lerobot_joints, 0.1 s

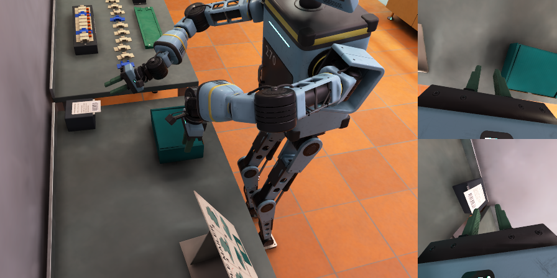R joints 75 36 -92 81 -2 -48 5, 678 -232 964, 92 -4 -38, 38 -3 93, 34. L joints 114 32 -123 108 85 -60 74, 452 157 977, 17 0 -99, -2 -100 0, 28. Torso joints 514. Base. Camera 663 995 1876, -23 -67 -71, -96 27 6
{"right_j1.pos": 75.2, "right_j2.pos": 35.7, "right_j3.pos": -91.8, "right_j4.pos": 81.3, "right_j5.pos": -2.3, "right_j6.pos": -48.0, "right_j7.pos": 4.7, "right_grip.pos": 31, "left_j1.pos": 113.8, "left_j2.pos": 31.8, "left_j3.pos": -123.2, "left_j4.pos": 107.7, "left_j5.pos": 85.4, "left_j6.pos": -59.8, "left_j7.pos": 74.4, "left_grip.pos": 26, "t1.pos": 514.5, "forward.pos": 0.0, "left.pos": 0.0, "turn_left.pos": 0.0}

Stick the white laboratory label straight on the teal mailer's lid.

{"right_j1.pos": 72.4, "right_j2.pos": 33.3, "right_j3.pos": -91.1, "right_j4.pos": 75.3, "right_j5.pos": -5.8, "right_j6.pos": -45.1, "right_j7.pos": 7.2, "right_grip.pos": 31, "left_j1.pos": 111.1, "left_j2.pos": 26.0, "left_j3.pos": -121.5, "left_j4.pos": 103.6, "left_j5.pos": 85.3, "left_j6.pos": -60.0, "left_j7.pos": 76.4, "left_grip.pos": 26, "t1.pos": 514.4, "forward.pos": -0.1, "left.pos": 0.0, "turn_left.pos": 0.0}
